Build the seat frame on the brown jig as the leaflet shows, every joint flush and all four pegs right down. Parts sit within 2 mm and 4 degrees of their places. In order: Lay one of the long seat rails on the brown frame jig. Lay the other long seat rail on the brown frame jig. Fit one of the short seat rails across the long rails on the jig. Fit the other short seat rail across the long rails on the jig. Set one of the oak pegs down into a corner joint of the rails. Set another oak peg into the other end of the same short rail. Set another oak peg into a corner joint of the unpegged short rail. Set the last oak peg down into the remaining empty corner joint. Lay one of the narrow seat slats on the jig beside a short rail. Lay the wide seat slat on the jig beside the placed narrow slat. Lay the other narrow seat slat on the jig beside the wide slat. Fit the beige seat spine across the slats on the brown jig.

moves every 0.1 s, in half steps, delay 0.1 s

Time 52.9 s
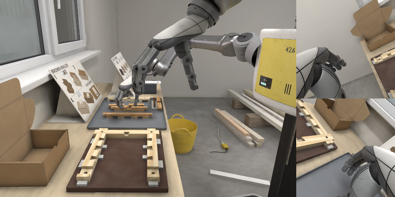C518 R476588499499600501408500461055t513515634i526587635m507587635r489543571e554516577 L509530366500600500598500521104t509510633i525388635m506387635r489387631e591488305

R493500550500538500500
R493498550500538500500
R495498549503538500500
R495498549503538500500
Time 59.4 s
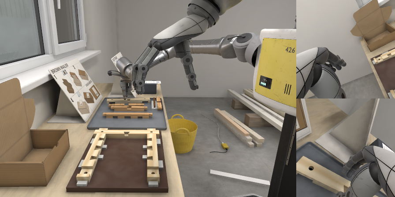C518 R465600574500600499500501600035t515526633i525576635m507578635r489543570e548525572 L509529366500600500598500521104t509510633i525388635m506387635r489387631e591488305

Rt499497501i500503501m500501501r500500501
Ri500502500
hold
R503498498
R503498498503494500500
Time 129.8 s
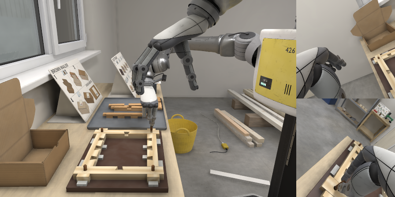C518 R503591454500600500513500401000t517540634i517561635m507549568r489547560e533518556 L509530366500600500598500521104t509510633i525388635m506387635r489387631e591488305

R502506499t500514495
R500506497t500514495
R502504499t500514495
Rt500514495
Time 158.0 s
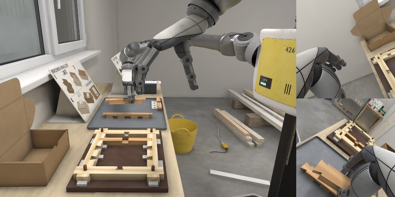C518 R479586514500600501506501400026t515530634i526572635m507572635r489546560e550513574 L509530366500600500598500521104t509510633i525388635m506387635r489387631e591488305

R511496392t501525491e466506468
R511498394498502501500t501525491e464508465
R511498394t501525492e460512460
R511496394497502502500t501525492e460508457
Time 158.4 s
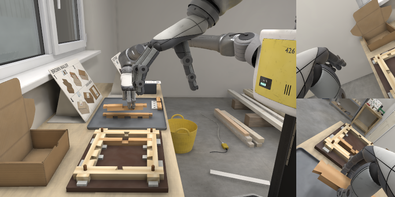C518 R480586491500600501505501400026t515530633i526572635m507572635r489546560e543514567 L509530366500600500598500521104t509510633i525388635m506387635r489387631e591488305

R511498394t501525492e458506451
R509498396498504501500t501525492
R511498394t501525492
R511496394t501525492
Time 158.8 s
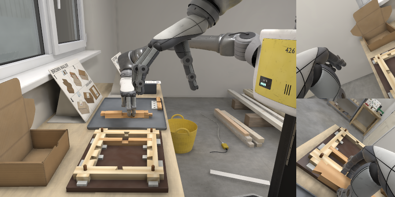C518 R482586465500600500502500400026t515530634i526572635m507572635r489546560e532515554 L509530366500600500598500521104t509510633i525388635m506387635r489387631e591488305

R511498394500502503500t501525492
R509498396t501525492e457508427
R509498396498502501500t501525491e462502423
R508502401498504501500t501525491
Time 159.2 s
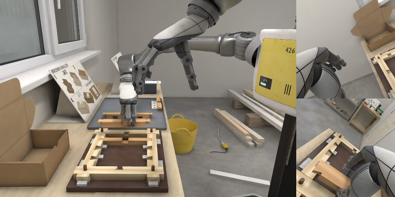C518 R484586445499600500501500400026t515530634i526572635m507572635r489546560e526516543 L509530366500600500598500521104t509510633i525388635m506387635r489387631e591487305

R508508411t501525492
R507512430t501525492
R505524451t501525492
R502530473t501525492
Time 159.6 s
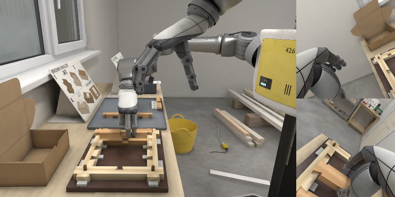C518 R485588426500600500500500400026t515530634i526572635m507572635r489546560e519518529 L509530366500600500598500521104t509510633i525388635m506387635r489387631e591488305

R501528492t501525492
R501516502t501525492
R502504503t501525492
Rt501525492
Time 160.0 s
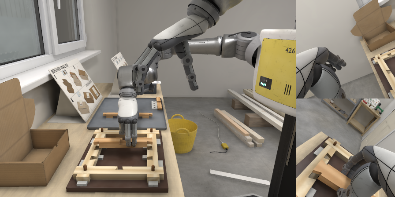C518 R485594422499600500500500400026t515530634i526572635m507572635r489546560e519522525 L509530366500600500598500521104t509510633i525388635m506387635r489387631e591488305

Rt501525492
R501498502498502501500t501525492
Rt500525492
R502500503t500525492
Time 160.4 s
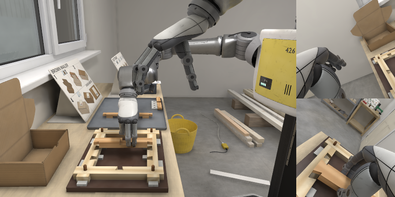C518 R485594422499600499499499400026t515530634i526572635m507572635r489546560e519522526 L509530366500600500598500521104t509510633i525388635m506387635r489387631e591488305

R502504503t500525492
R501506504498500501500t500525492
R501508504t500525492
R500508503t500525492
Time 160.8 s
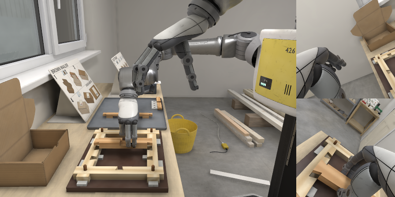C518 R485595422498600499499499400026t515530634i526572635m507572635r489546560e519523526 L509530366500600500598500521104t509510633i525388635m506387635r489387631e591488305

R501506502t500525492
R506504501t500525492
R503504500t500525492
R498502501t500525492
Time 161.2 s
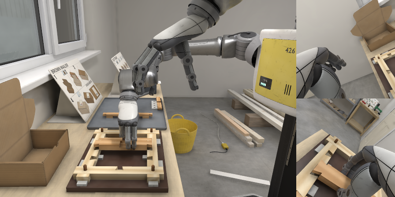C518 R485597423498600499499498400026t515530634i526572635m507572635r489546560e519524526 L509530366500600500598500521104t509510633i525388635m506387635r489387631e591488305

R498504501t500525492
R501504502t500525492
R501506502t500525492
R501508502t500525492
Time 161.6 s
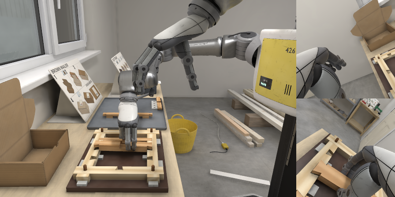C518 R485598423498600499499498400026t515530634i526572635m507572635r489546560e519525526 L509530366500600500598500521104t509510633i525388635m506387635r489387631e591488305

R502508503t500525492
Rt500525492e499498496
R501500504t500525492
R501498504t500525492
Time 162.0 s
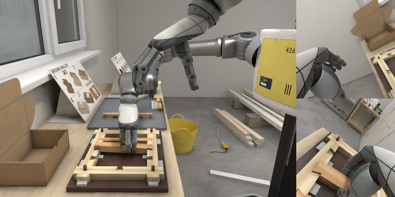C518 R485600423498600499499499400026t515530634i526572635m507572635r489546560e519526526 L509530366500600500598500521104t509510633i525388635m506387635r489387631e591487305

R501500502t500525492
R500500497t500525492
R502500496t500525492
R502498496t500525492m499488496
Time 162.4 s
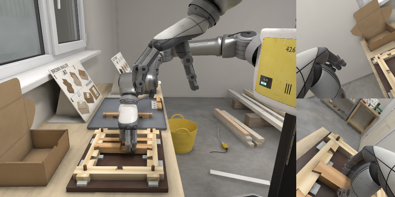C518 R485600423498600499499499400026t515529634i526572635m507572635r489546560e519525525 L509530366500600500598500521104t509510633i525388635m506387635r489387631e591487305

R503498500t500526492
R504498505t500526492
R502500506t500526491
Rt500525492
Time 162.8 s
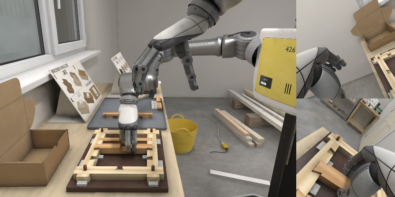C518 R485600423498600499499498400026t515530634i526572635m507572635r489546560e519525526 L509530366500600500598500521104t509510633i525388635m506387635r489387631e591487305

R501500502t500525492m499487495
R500500497t500525492
Rt500525492
R502498496t500525492
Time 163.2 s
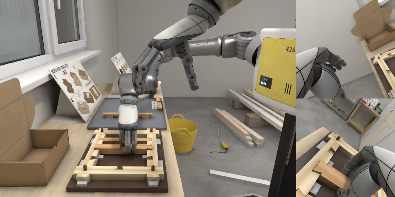C518 R485601422498600499499499400026t515530634i526572635m507572635r489546560e519526525 L509530366500600500598500521104t509510633i525388635m506387635r489387631e591487305

R502498499t500525492
R501498502t500526491m499488495
R502502503t500526491
R502504503t500526491
R502506503t500526491
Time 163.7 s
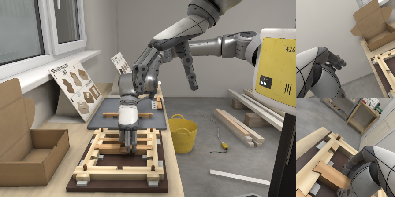C518 R485601422498600499499499400026t515530634i526572635m507572635r489546560e519526525 L509530366500600500598500521104t509510633i525388635m506387635r489387631e591487305

R501506502t500525492
R501504502t500525492
Rt499525491
Rt499525491
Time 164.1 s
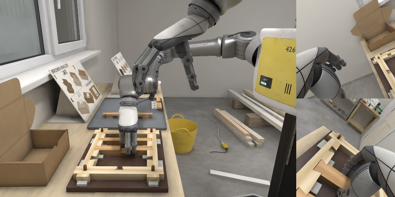C518 R485602422498600498499498400026t515529634i526572635m507572635r489546560e519527525 L509530366500600500598500521104t509510633i525388635m506387635r489387631e591487305

Rt499525491
R501498502t499525492
Rt499525492
Rt499525492
Rt499525492
Rt499525492
R501500502t499514496i499493498m500493498
Rt500501500i500499500m500499500
Rt500499500i500501500m500501500
R502502503
Rt500500499i500501500m500501500
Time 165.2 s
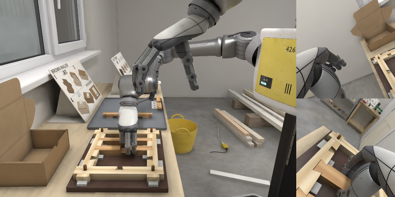C518 R485602422498600498499498400030t515527634i526573636m507574636r489546560e519527525 L509530366500600500598500521104t509510633i525388635m506387635r489387631e591487305

Rt500499500i500501500
Rt499496500i500504500m500504500
Rt499494500i500507499m500507499r500498505
Rt499495500i500505499r500497507
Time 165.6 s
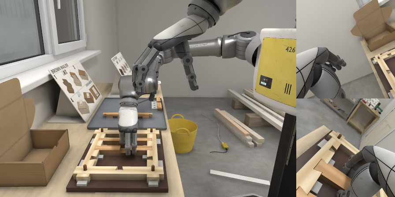C518 R485603423498600499499499400038t514524634i526578635m507578635r489546562e519527525 L509530366500600500598500521104t509510633i525388635m506387635r489387631e591487305

Ri500502500m500502500r500498507
Rr500499505
R502496499r500500504
hold
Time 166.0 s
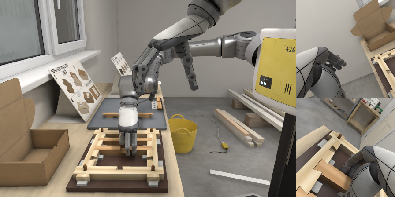C518 R485603423498600499499499400043t514521634i526580635m507580635r489543569e519527525 L509530366500600500598500521104t509510633i525388635m506387635r489387631e591487305

R501494502
R502484503
R502468503
R505450514500504500500
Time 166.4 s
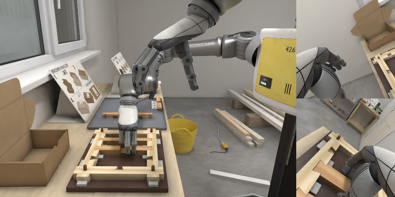C518 R485600423498600499499499400043t514521634i526580635m507580635r489543571e519526526 L509530366500600500598500521104t509510633i525388635m506387635r489387631e591487305

R512438536500512500500
R518442564500522500500t500502500i500497500m500497500
R523462588500530500500t501504500i500495500m500495500
R524482602499534498500i500495500m500495500
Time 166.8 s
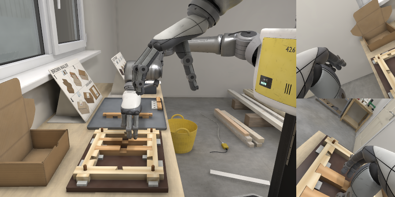C518 R487589432497600499487498401040t514522634i526578635m507579635r489543571e522519535 L509530366500600500598500521104t509510633i525388635m506387635r489387631e591487305

R527494605499534498500t500503500i500496500m500495500
R528498607500536497500t500503501m500497500e559494591
R528500607502536499500e564492585 Le494504502
R527502605502534499500t500501500i500499500m500499500
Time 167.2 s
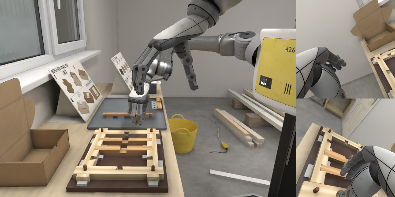C518 R493587455498600499461498408031t515526634i526574635m507573635r489543571e534517557 L509530366500600500598500521104t509510633i525388635m506387635r489387631e591487305

R527502605502534499500t500502500m500501500
R528502607500536497500m500501500
R527500605500536497500
R528500604502534499500
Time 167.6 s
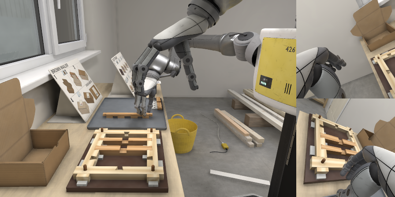C518 R499587481498600500435499424028t515528634i526573635m507574635r489543571e555514577 L509530366500600500598500521104t509510633i525388635m506387635r489387631e591488305

R528500604502534499500m500499500
R527500605502536499500
R527498605500536500500
R528500604500536500500
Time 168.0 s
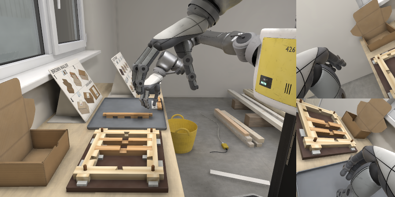C518 R505587504498600500418499443028t515528634i526573635m507573635r489543571e573506587 L509530366500600500598500521104t509510633i525388635m506387635r489387631e591488305

R527500605502536499500
R527500605502534499500
R527498605502534499500
R528500604500536500500
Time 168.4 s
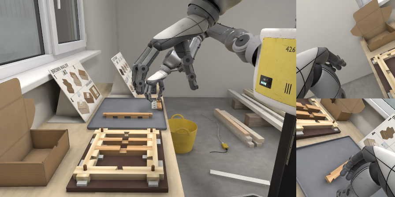C518 R510588524499600501407499464028t515528634i526573635m507573635r489543571e586497590 L509530366500600500598500521104t509510633i525388635m506387635r489387631e591488305

R527500602500536500500
R525506599499534498500
R523516590499530498500
R520528573502524499500
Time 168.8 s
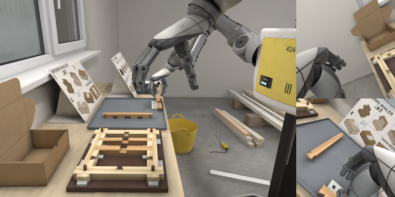C518 R515589548499600500400499492028t515528634i526573635m507573635r489543571e599484589 L509530366500600500598500521104t509510633i525388635m506387635r489387631e591488305

R515540549502516499500
R510540527500510500500
R506532511
R503520500
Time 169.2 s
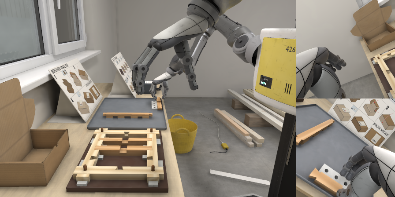C518 R517597556500600500400500500028t515528634i526573635m507573635r489543571e598486589 L509530366500600500598500521104t509510633i525388635m506387635r489387631e591488305

R503508498
R503502498
hold
hold
R502512499
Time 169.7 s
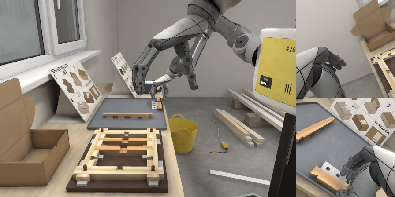C518 R517599555500600500400500500028t515528634i526573635m507573635r489543571e597488590 L509530366500600500598500521104t509510633i525388635m506387635r489387631e591488305

R500528497
R500530497
R502522499
R503510500
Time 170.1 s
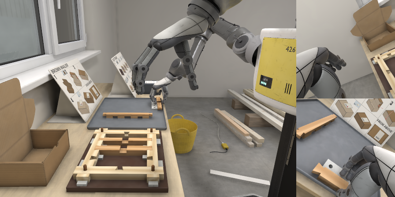C518 R517604555500600500400500500028t515528634i526573635m507573635r489543571e594491590 L509530366500600500598500521104t509510633i525388635m506387635r489387631e591488305

hold
Rm500501501
Rt500502500m500500501
Rt501506500m500496501
hold
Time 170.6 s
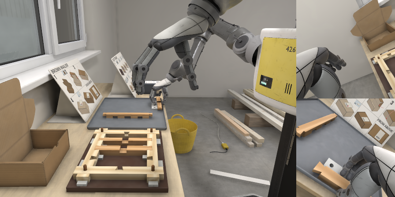C518 R517605555499600500400499500027t515529635i526573635m507572635r489543571e593492591 L509530366500600500598500521104t509510633i525388635m506387635r489387631e591488305

Rt500501500m500496501
Rt500503499m499500500
Rt501512497i499495499m500496499r500500499
Rt502522493i499490498m500492497r500500497
Rt503529490i498487497m500489496
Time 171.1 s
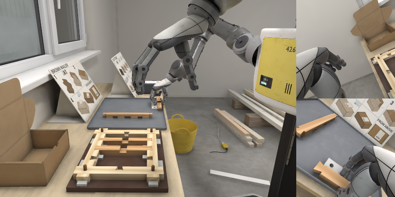C518 R517605555499600500400499500023t515531635i526573635m507569635r489543570e594492591 L509530366500600500598500521104t509510633i525388635m506387635r489387631e591488305

Rt503528490i498487496r500500497
Rt503528490r500500497
Rt503528490r500500497
Rt503528490r500500497
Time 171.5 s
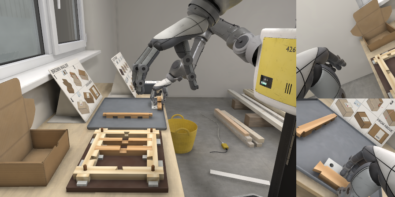C518 R517605555499600500400499500022t515532635i526573635m507567634r489544566e594492591 L509530366500600500598500521104t509510633i525388635m506387635r489387631e591488305

R502504499502500499500t503528490r500501497
Rt503528490r500501497
Rt503528490
R502500499t503528490r500501498
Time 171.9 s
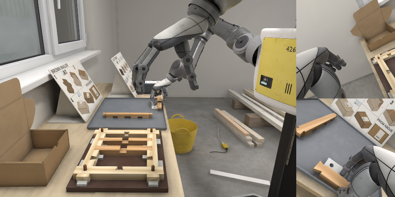C518 R517605555499600501400499500022t515532635i526573635m507567634r489544562e593492591 L509530366500600500598500521104t509510633i525388635m506387635r489387631e591488305

R502486499t503528490
R502464499t503528490r500501499
R500438490500496500500t502524491m499488495r500501499
R498420477500492500500t502524491e531464492
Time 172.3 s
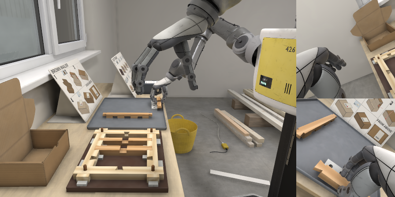C518 R517600555500600500400500500018t516535634i525570634m507569635r489546561e597488590 L509530366500600500598500521104t509510633i525388635m506387635r489387631e591488305

R491430449500484500500t502524491
R483450420500476500500t502524491
R476472405502470499500t502524491
R473488400501468502500t502524491m499487494
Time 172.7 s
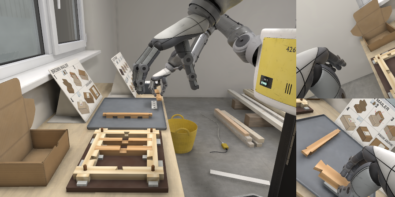C518 R514588545500600500401500489018t516535634i525570634m507569635r489546560e598485589 L509529366500600500598500521104t509510633i525388635m506387635r489387631e591488305

R471496399501468502500t502524491
R472496396501468502500t502524491
R470496397500466500500t502524491
R470496397498466501500t502524491
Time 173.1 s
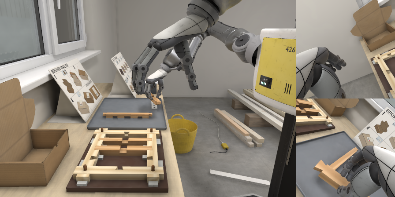C518 R507587520500600501407500462018t516535634i525570634m507569635r489546560e582500589 L509529366500600500598500521104t509510633i525388635m506387635r489387631e591488305

R470498397500466503500t502524491e418552477
R471496399500468503500t502524491
R473496398500468500500t502524491
R477498397500468500500t501524491
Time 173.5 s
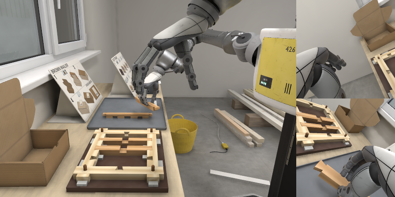C518 R501586501499600501418500443018t516535634i525570634m507569635r489546560e569508585 L509530366500600500598500521104t509510633i525388635m506387635r489387631e591487305

R479496396500468503500t501524491
R479496396500468503500t501524491
R482496396498468501500t501524491
R485498396498470501500t501524491
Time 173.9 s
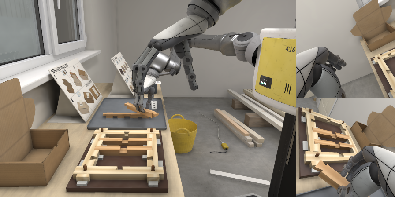C518 R495587476499600501437500423018t516535634i525570634m507569635r489546560e547517571 L509530366500600500598500521104t509510633i525388635m506387635r489387631e591487305

R486498395498470501500t501524491e426512425
R487496397500470500500t501524491
R489496396501470502500t501524491
R489496396500470503500t501524491i499491498
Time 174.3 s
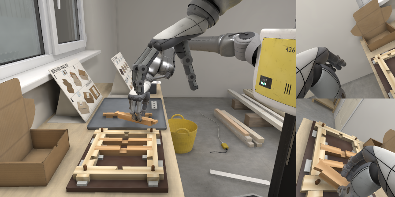C518 R492587453499600501456501410018t516535634i525570634m507569635r489546560e532519554 L509530366500600500598500521104t509510633i525388635m506387635r489387631e591488305

R489496396498468501500t501524491
R489496396498468501500t501523491
R489496396498470501500t501523491
R487498397498470501500t501523491e463504398
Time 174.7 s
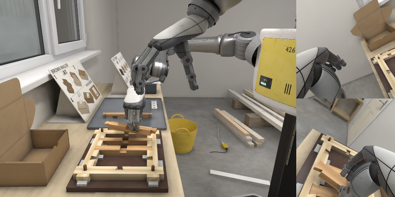C518 R489587433499600501476500403018t516535634i525570635m507569635r489546560e523519539 L509530366500600500598500521104t509510633i525388635m506387635r489387631e591488305

R486500405498472501500t501523492e471506402
R487504417500476503500t500523492e479512408
R490514437500482503500t500523492e486518425
R493522458498486501500t500523492e493520448
